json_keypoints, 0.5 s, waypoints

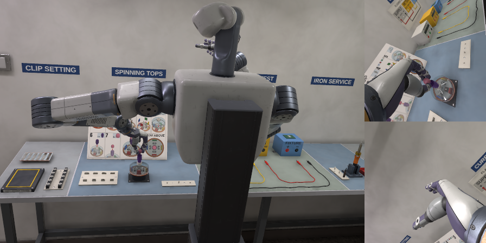R 570 -32 1430, 50 86 12, 86 -51 8, 96, tips 15 -12 123, 21 106 124, 4 106 125, -13 107 122, -28 104 102. L 424 243 946, 13 -5 -99, -65 75 -12, 11, tips 15 -33 124, 24 -58 126, 7 -60 125, -10 -42 58, -22 -41 52. Base. Camera -884 260 1594, 92 -14 -35, -13 -99 8
{"right": {"points": [510.3, -135.1, 1416.6, 520.2, -2.5, 1425.7, 619.8, -61.3, 1435.2], "thumb": [14.9, -12.0, 123.1], "index": [21.1, 105.6, 124.2], "middle": [3.9, 106.3, 125.3], "ring": [-12.5, 106.7, 121.6], "little": [-28.1, 104.4, 102.2]}, "left": {"points": [408.4, 248.6, 1064.7, 413.9, 254.7, 944.0, 434.1, 231.5, 947.7], "thumb": [15.1, -32.8, 123.8], "index": [23.9, -57.6, 125.9], "middle": [6.5, -59.7, 124.9], "ring": [-10.2, -42.0, 57.7], "little": [-21.7, -40.8, 52.3]}, "base": [0.0, 0.0, 0.000]}

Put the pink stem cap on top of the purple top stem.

{"right": {"points": [510.3, -135.1, 1416.5, 520.2, -2.5, 1425.6, 619.8, -61.3, 1435.0]}, "left": {"points": [408.5, 248.8, 1056.6, 417.6, 250.8, 936.5, 430.6, 235.8, 938.9], "thumb": [16.3, -40.2, 122.2], "index": [23.4, -54.0, 124.6], "middle": [6.3, -57.1, 124.0], "ring": [-10.3, -42.2, 58.0], "little": [-20.8, -40.9, 52.7]}, "base": [0.0, 0.2, 0.000]}
